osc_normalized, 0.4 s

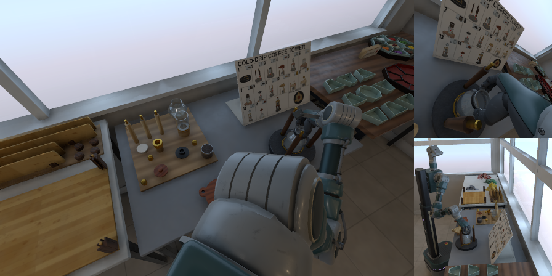R -23 -651 121, -1 0 -100, 33 -94 0, 41, tips 15 19 124, 24 75 125, 7 75 125, -10 43 56, -22 42 51. Base. Head -61 53. Camera 84 -71 684, 29 -53 -80, -88 -48 0

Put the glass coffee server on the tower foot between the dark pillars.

[0.002, -0.003, -0.015, 0.000, 0.000, 0.000, 0.44, 0.000, 0.000, 0.000, 0.000, 0.000, 0.000, 0.000, 0.000, 0.000, 0.000, 0.000, 0.000, 0.000, 0.000, 0.000, 0.000, 0.000, 0.000, 0.000, 0.000]
